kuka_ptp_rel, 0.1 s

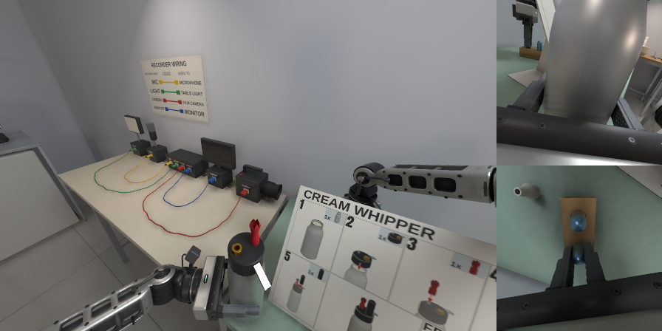R joints 101 58 -124 82 -80 67 19, 476 -391 53, 0 0 -100, -4 100 0, 16. L joints 32 36 -67 97 -35 44 -105, 331 -48 80, -15 -99 1, -99 15 0, 78. Torso joints 477. Base. Camera 130 -11 499, 88 -11 -47, -12 -99 0

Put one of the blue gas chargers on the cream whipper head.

R: PTP_REL {A1 2.00, A2 0.69, A3 0.60, A4 0.96, A5 0.12, A6 2.34, A7 0.23}
R: GRIP(0.3)
L: GRIP(67.7)
